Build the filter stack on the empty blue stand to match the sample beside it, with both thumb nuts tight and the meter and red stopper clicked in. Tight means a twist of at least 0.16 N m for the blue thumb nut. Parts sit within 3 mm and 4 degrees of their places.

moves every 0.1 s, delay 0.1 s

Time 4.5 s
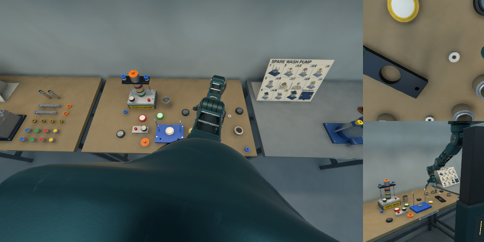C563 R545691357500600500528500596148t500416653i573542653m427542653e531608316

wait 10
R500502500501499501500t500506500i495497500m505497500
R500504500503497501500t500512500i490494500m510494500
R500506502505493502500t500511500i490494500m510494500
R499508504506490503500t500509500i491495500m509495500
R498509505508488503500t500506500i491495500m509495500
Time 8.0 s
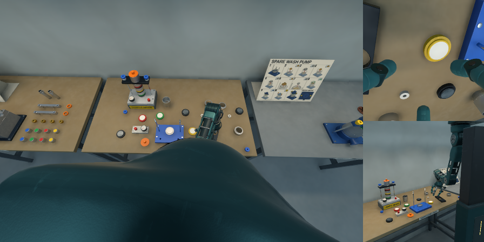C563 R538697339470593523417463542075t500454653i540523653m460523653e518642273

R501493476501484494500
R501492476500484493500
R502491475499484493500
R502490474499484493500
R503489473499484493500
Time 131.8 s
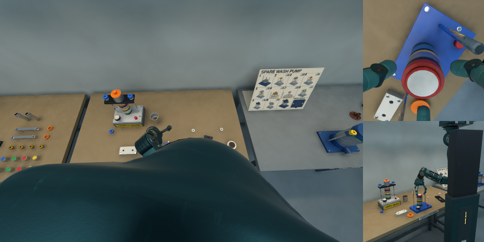C563 R470684308500600500501500400075t500454652i539523652m460523652e513646243

R521465504500512499500
R529468506500513499500
R536475508499513500500
R544485509499514500500
R549495509500514499500
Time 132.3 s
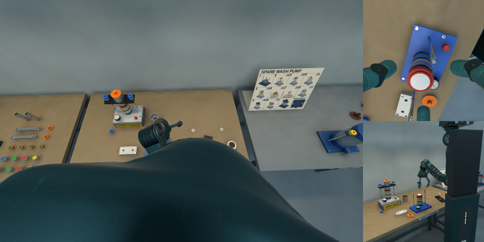C563 R483666310499600500479500402075t500454652i539523652m460523652e509646247

R552505509500514499500
R553513508500514499500
R552517506500514499500
R551520505500514499500
R551523504500514498500
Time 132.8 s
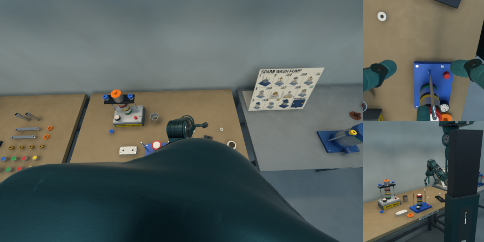C563 R511669315499600500453499411075t500454652i539523652m460523652e509646243

R551525503500514498500
R550526501500513499500
R550526501501513499500
R550525501501514499500
R550525501500514499500
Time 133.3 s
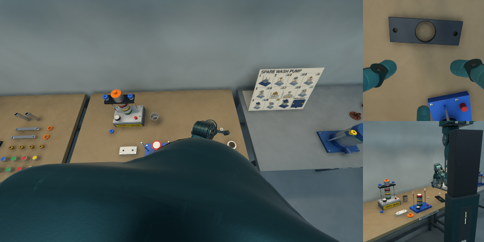C563 R538682316499600500432499426075t500454652i539523652m460523652e507646244

R550526501500513499500
R550526501500513499500
R550526500500513498500
R549526500500512498500
R548526500500511499500
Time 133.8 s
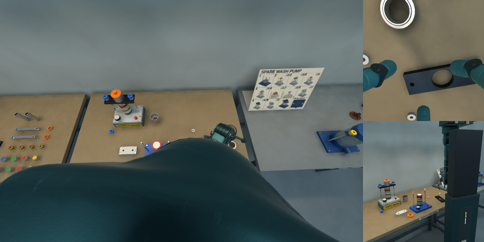C563 R566696316499600500416499446075t500454652i539523652m460523652e513646254

R544523500501510499500
R536519499501509499500
R523513499500506499500
R510506500
hold
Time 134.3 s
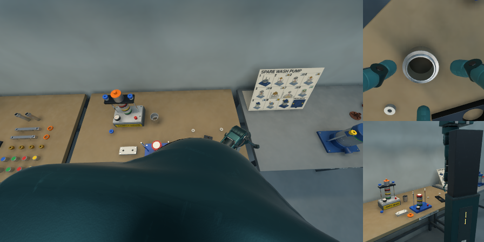C563 R586707316499600500408499461075t500454652i539523652m460523652e523643263

hold
hold
hold
R499508500t500501500i499499500m501499500
R499516500t500509499i488493498m512493498
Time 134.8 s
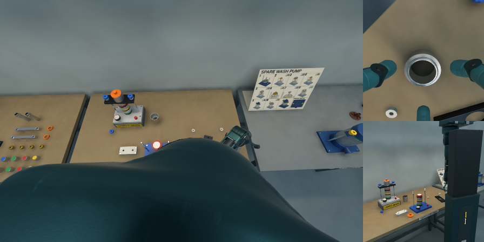C563 R587707316500600500408500461075t500454652i539523652m460523652e524643263

R499522500t500502500i498499500m502499500
R499524501t500509499i489494498m511494498
R500519501t500498501i504502501m496502501
R501510500
hold
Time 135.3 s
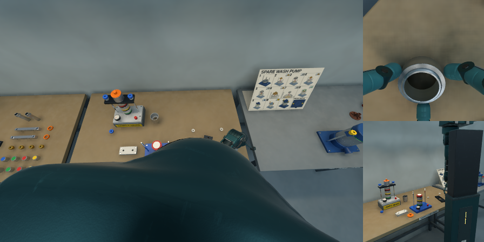C563 R587718317500600500408500461057t500461652i531518651m469518651e525643265

R499501500
hold
hold
Rt500503500i497498500m503499500
Rt500505500i495497500m504497500
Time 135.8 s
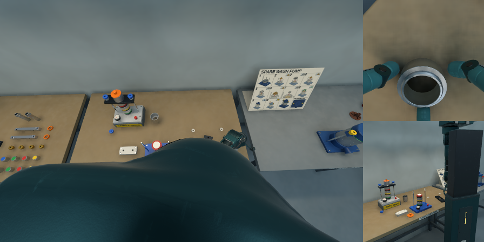C563 R587719317500600500408500461068t500458653i537521653m463521653e525643265

Rt500505500
Rt500506500i495497500m505497500
Rt500506500i495497500m505497500
Rt500506500
Rt500500499i499500500m505497500
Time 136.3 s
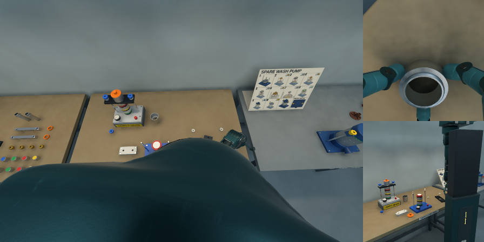C563 R587719317500600500408500461053t500465653i530518653m469518653e525643265

Rt500505498i494497498m505497498
Rt500509497i489494496m510494496
Rt500513496i484491494m514492494
hold
R500498500
R500494500
R496484500500498500500
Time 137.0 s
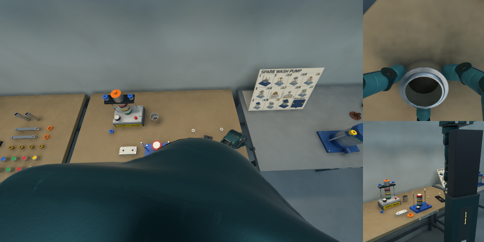C563 R587718317500600500408500461051t500466652i529517652m471517652e525643265

R491474500500496500500
R478468501500494500500
R466466502500493500500
R457467503500491500500
R454470503500490500500
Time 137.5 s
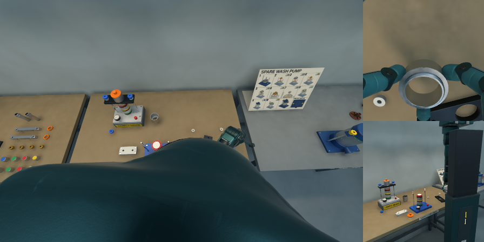C563 R577705317500600501411501454051t500466652i529517652m471517652e518645259

R452473503499489501500
R451475503499487501500
R451477502500486501500
R450477501500486501500
R450476501500486501500
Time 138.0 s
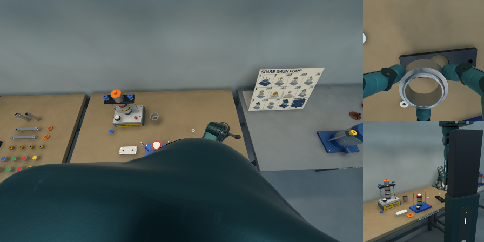C563 R551690318501600500424501435051t500466652i529517652m471517652e509646249

R450476501500485501500
R450477500499485501500
R450477500499484501500
R449478499500484501500
R449478499500484501500
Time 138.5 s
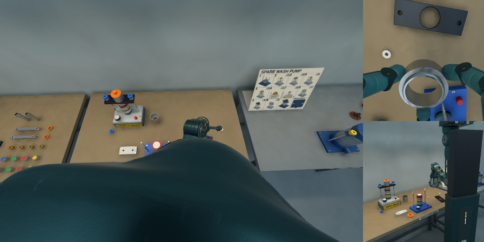C563 R524676318501600500445501416051t500466652i529517652m471517652e508646243

R449479498499485501500
R448480497499485501500
R446483496500485501500
R446488495500485501500
R447495493499485501500
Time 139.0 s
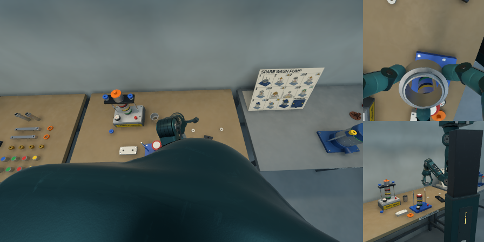C563 R496665316501600501471501404051t500466652i529517652m471517652e508646248

R449504490499486501500
R457515488499487501500i486490495
R467524487500488501500i486490495
R480529488500490501500i486490495
R492528490500492501500i486490495
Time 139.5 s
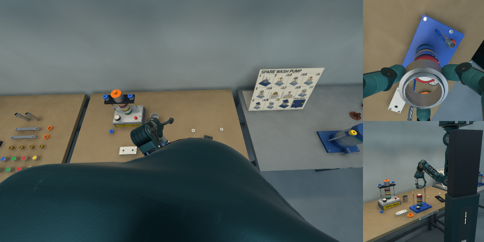C563 R472670310501600500497501400051t500466652i529517652m471517652e508646249

R498517494i486490495
R499506498500499501500i486490495
Ri486490495
Ri486490495
Ri486490495
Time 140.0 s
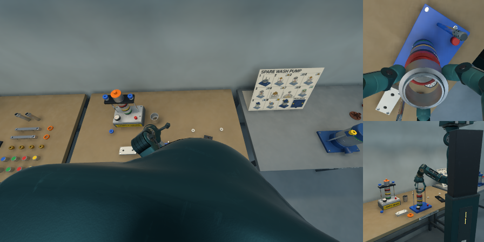C563 R469678307501600500504500400051t500466652i529517652m471517652e511646245

R500503500i486490495
R500507500i486490495
R500510500i486490495
R500511500i486490495
R500510500i486490495
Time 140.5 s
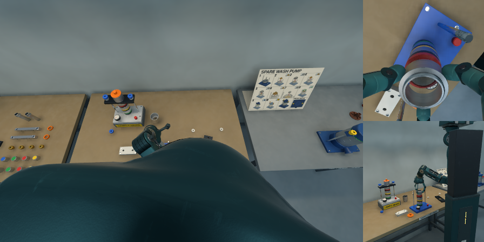C563 R469680307500600500504500400051t500466652i529517652m471517652e512646244

R500508500i486490495
R500505500i486490495
R500503500i486490495
Ri486490495
R500501500i486490495m513493496
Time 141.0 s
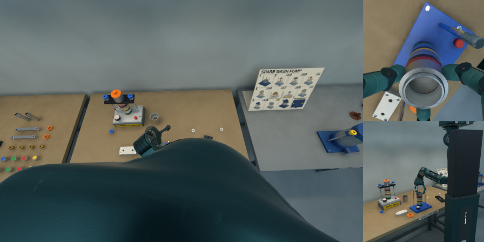C563 R469684307500600500504500400051t500466652i529517652m471517652e513646244

Ri486490495
Ri486490495
Rt500509498i490492496m510494497
Rt500503499i496497499m503498499
Rt500499500i501500500m499500500
Rt500499500i501501500
Rt500498500i502501500m499501500
R500500500t500498500i502501500m498501500
Rt500494500i505503500m495503500
Rt500489500i509505500m490506500
Rt500485500i513507500m486508500
